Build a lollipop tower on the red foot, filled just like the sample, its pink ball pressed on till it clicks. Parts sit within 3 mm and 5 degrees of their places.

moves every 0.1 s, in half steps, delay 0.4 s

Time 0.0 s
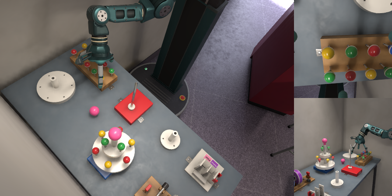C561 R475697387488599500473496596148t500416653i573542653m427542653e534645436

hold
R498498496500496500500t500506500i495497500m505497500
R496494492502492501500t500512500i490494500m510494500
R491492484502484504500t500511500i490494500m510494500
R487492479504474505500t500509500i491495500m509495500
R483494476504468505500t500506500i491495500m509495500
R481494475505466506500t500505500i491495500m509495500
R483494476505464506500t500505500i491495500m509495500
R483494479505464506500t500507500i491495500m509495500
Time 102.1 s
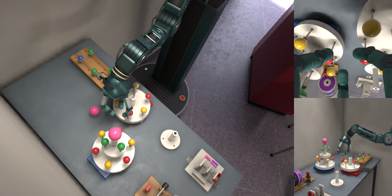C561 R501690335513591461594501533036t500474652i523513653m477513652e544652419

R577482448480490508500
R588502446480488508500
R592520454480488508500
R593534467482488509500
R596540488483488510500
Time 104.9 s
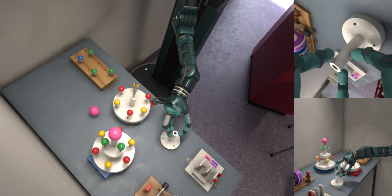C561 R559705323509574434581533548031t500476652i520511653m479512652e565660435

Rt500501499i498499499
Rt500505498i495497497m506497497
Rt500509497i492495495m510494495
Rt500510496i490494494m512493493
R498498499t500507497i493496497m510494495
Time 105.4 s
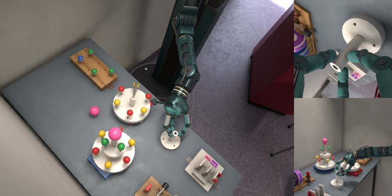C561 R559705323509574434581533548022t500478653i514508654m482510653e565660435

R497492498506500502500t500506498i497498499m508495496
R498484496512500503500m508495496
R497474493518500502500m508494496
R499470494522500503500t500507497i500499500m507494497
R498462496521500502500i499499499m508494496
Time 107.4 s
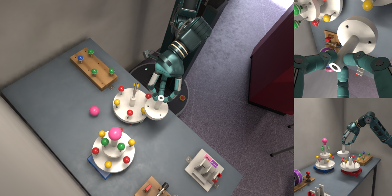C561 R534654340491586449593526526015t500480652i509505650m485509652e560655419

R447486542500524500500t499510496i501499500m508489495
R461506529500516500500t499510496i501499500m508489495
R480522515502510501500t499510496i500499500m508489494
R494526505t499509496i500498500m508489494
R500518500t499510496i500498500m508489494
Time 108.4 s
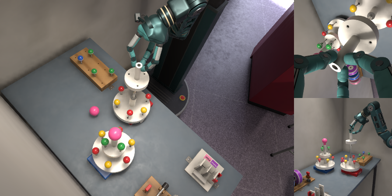C561 R516643356476586455597526497015t500481652i509505651m485509652e555653416

R505506503493500503500i500498500m508489494
R505510503493500503500i500498500m508489494
R505510503495500504500t499510496i500498500m508489495
R502512504496500502500t499510496i500498500m508489495
R500514500t499510496i500498500m508489495
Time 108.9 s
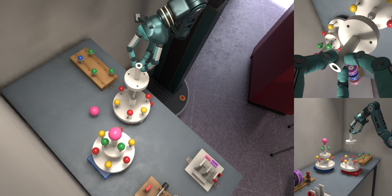C561 R516643356475585453596527497015t500481652i510505651m485509652e556654419

R500516500t499510495i500498499m508489494
R500514500t499510495i500498499m508489494
Rt499510496i501498500m508489494
Rt499509496i500498500m508489494
Ri500498500m508489494
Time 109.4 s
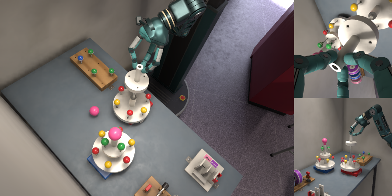C561 R517646357474583450596528496015t500481652i509505651m485509652e558657424

Rt499510496i500498500m508490495
R500502500t499510496i500498500m508490495
R500516500500506500500i500498500m508490495
R502534501500514500500t499510495i501498499m508489494
R503552499500520500500t499510495i501498499m508489494
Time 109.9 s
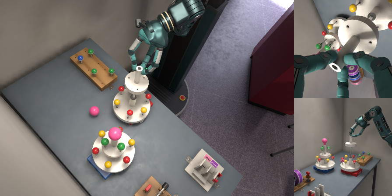C561 R517648357474583450596528496015t500481652i509505651m485509652e558657425

R503566499500526500500i501498500m508489495
R503572499500528500500i500498500m508490494
R504572498500528500500i500498500m508489494
R503560499500522500500t499509496i500498500m508489494
R502544501500516500500t499509496i500498500m508489495
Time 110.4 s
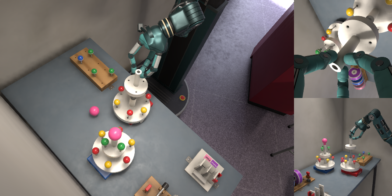C561 R517656357468583454595528485015t500481652i509505650m485509652e561659429

R500528500t499510496i500498500m508489495
R499518502i501499500m509489495
R499508502t499509496i500499500m509489495
Rt499509496i500499500m509489494
Ri500499500m509489494
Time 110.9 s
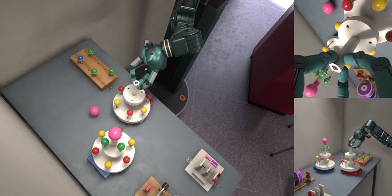C561 R517672356459582461590528466015t500481652i509505651m484509652e562659432

Rt499509496i500499500m509489494
Rt499509496i500499500m509489494
R499500502500498500500t499509496i500499500m509489494
R499500502500496500500t499509496i500499500m509489494
R499500502500496500500t499509496i500499500m509489494
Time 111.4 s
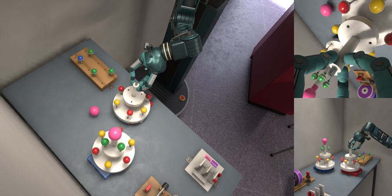C561 R517674356459583461590528466015t500481652i509505651m484509652e562659432

Rt499509496i500499500m509489494
Rt499509496i500499500m509489494
Rt499509496i500499500m509489494
Rt499507497i500499500m507492496
Rt500502499m502497499
Rt500499500i501500500m499500500
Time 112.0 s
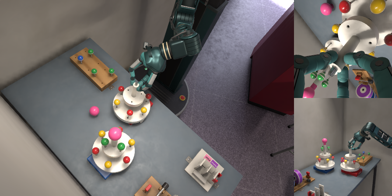C561 R517674357460583460590528468016t500481652i509505651m484509652e562660433

Rt500499500i502501500
Rt500498500m499501500
Rt500498500i503502500m498501500
Rt500495500i507504501m495503500
Rt500495500i511506501m494504499
Rm496502500
Ri506504501m499501500
R502498501
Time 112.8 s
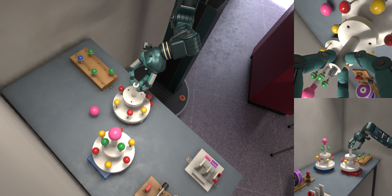C561 R517674357460583460590528468024t500477652i513508651m480511653e562660433

R507488507
R513474513
R516466516
R515468520
R509486530498504496500
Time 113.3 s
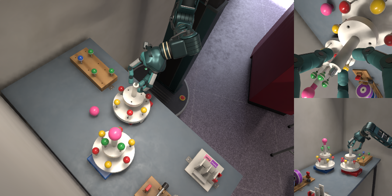C561 R518673357460583460590528468036t500474652i522513653m477513652e563660434

R497508539494510491500
R482528551489516488500
R470544562487520487500
R457552567486524485500
R447556563485526483500
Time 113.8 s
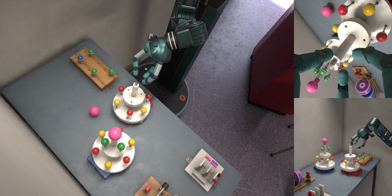C561 R520668364461583460590525464036t500474652i522513653m477513652e563660437

R439560558487526484500
R437562554489526485500
R438562555489526485500
R443560555487526484500
R454554553487522487500
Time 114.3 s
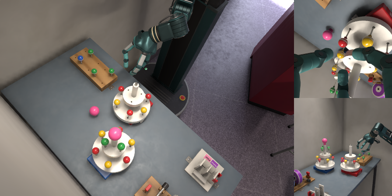C561 R508682381465583457582506444036t500474652i522513653m477513652e564662452

R465544544491518489500
R476538527496514492500
R484534509498508496500
R489530495
R491528492
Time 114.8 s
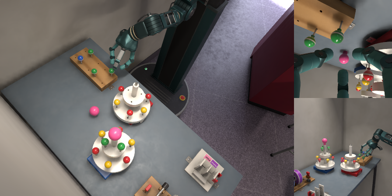C561 R494697395467583454568487428036t500474652i522513653m477513652e568662457

R494524491
R496520492
R496512495
hold
hold
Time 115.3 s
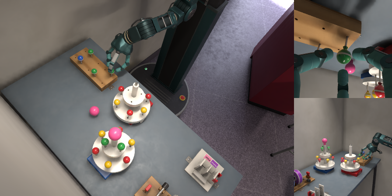C561 R491706395467583455565485426036t500474652i522513653m477513652e567662455

hold
Rt500504500i495497500m504498500
hold
Rt500504500i495497500m504498500
Rt500504500i495497500m504497500
Rt500504500i495497500m504498500
Rt500504500i495497500m504497500
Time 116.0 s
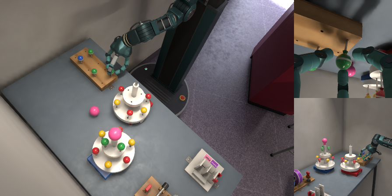C561 R490707394467583455565486426032t500476652i520512653m479512652e566662455

Rt500502499i496498498m503498498
Rt500505497i492495495m507496496
Rt500508496i488493493m511493494
hold
R500492500
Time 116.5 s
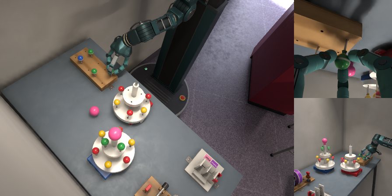C561 R491707394467583455565486426023t500480653i516509654m482510653e566662455

R500480500
R500468500
R500460500
R500460500
R500468500
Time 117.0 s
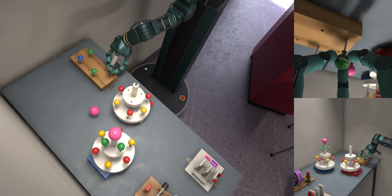C561 R490705394467583455565486426021t500480652i515509653m483510652e566662455

R500480500
hold
R500498500
hold
hold
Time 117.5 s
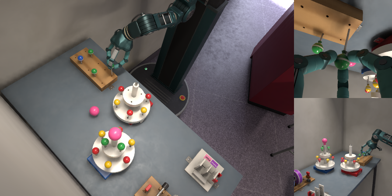C561 R491697394467583455565486426021t500480652i515509653m483510652e565662454

R495484494500496500500
R490468483500492500500
R486452464500486500500
R485442444500482500500
R491436428500480500500
R502438419500478500500
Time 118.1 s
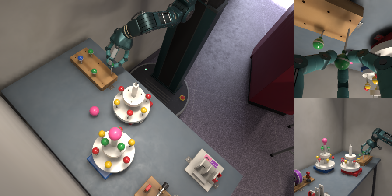C561 R490693392468583454567486427021t500480652i515509653m483510652e564662452

R514442413500478500500
R522446411500482500500
R528450410500484500500
R532454410500484500500
R538458412500486500500
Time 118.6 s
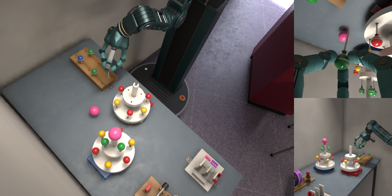C561 R489677373477583449580486441021t500480652i515509653m483510652e552659437

R543460416498488499500
R549466432498492499500
R552474456
R552490487500506500500
R548506511500512500500
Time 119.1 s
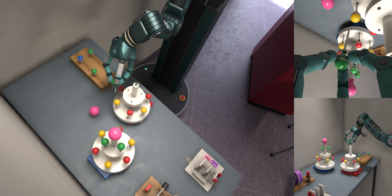C561 R499664349484583446587486453021t500480652i515509653m483510652e547653419

R537528520498512499500
R522542517498510499500
R510542510i489493494m510493495
R503532502i490493494m510493495
R500518500i490493494m510493495
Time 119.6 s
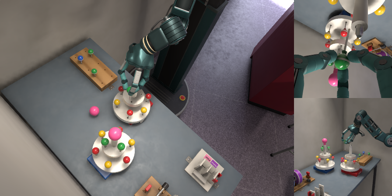C561 R512664345481583447584486448021t500480652i515509653m483510652e553653417

R500506500i490493494m510493495
Rm510493495
Ri490493495m510493495
Ri490493495m510493495
R501504503502500504500i490493495m510493495
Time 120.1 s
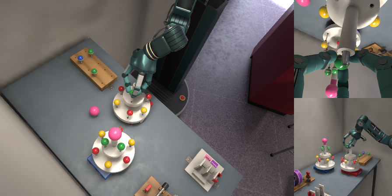C561 R513671347480583447583485446021t500480652i515509652m483510652e555655421

R502508504502500508500m509493495
R505508503500500507500m509493495
R504504501499500504500m509493495
R502502501501500503500i490493494m509493495
R499504502i490493494m509493495
R500504500i490493494m509493495
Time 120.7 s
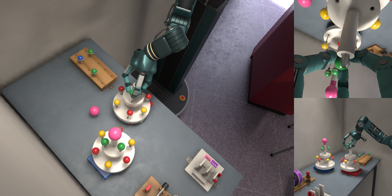C561 R513672347478582448583489446021t500480652i515509652m483510652e556656423

R500504500i490493495m509492495
R500504500i490493495m509492495
R500504500i490493495m509492495
R500510500i490493495m509492495
R500516500i490493494m509492495
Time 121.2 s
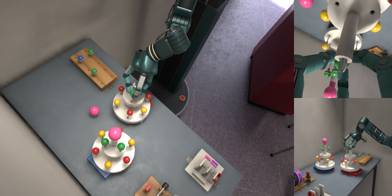C561 R514673347476582448584490446021t500480652i515509652m483510652e557656424

R500516500i490493494m509492495
R500512500i490493494m509492495
Ri490493495m509492495
Ri490493495m509492495
Ri490493495m509492495
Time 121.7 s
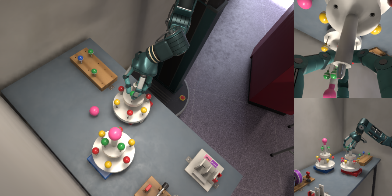C561 R514676347476582448584490446021t500480652i515509652m483510652e557657425

Ri490493495m509492495
Ri490493495m509492495
Rt500506497i493495496m507494496
Rt500502499i497498499m502498499
Rt500499500i501500500m499500500
Rt500499500i501501500
Rt500498500i502501500m499501500
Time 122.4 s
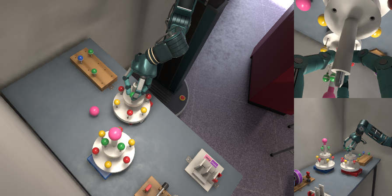C561 R514677347476582448584490446021t500480652i515509652m483510652e557657425

Rt500498500m498501500
Rt500495500i505503500m496502500
Rt500496500i506503500
hold
hold
R500498500m499501500
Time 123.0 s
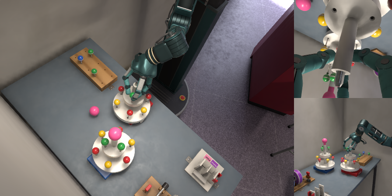C561 R514677347476582448584490446027t500477652i518510653m481511652e557657425

R501484506
R503468509
R501460506500502500500
R496456495
R481456475500506500500
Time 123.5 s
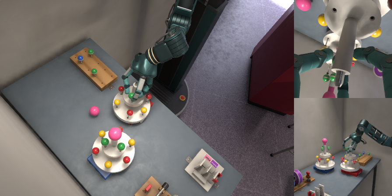C561 R514676347476582448584490446036t500474652i523513653m477513652e557657425

R465460462499510497500
R451470472499512497500
R441482494499514497500
R435500528499516497500
R436516558499514497500
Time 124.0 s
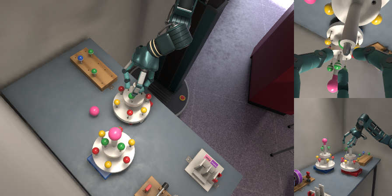C561 R511665345474582449582490443036t500474652i523513653m477513652e554653415

R441528579498512499500
R446538587500512500500
R450546587500512500500
R454552585500512500500
R459558581500512500500
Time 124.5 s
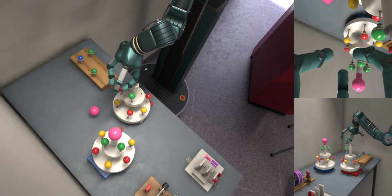C561 R495664351471583452574487433037t500474652i523513653m477513652e548653418

R462564581500512500500
R466570578501510498500
R469572573500510500500
R472572566500510500500
R478568557500508500500
